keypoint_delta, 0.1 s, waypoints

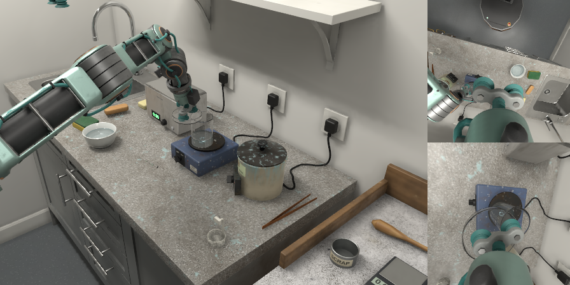R -75 543 1058, 17 94 30, 48 -35 81, 0. L -372 211 983, 0 100 0, -64 0 77, 40. Camera 735, 0 52 85, 100 0 0

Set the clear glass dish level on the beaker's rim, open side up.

R523500526502500499502500499 L501501500
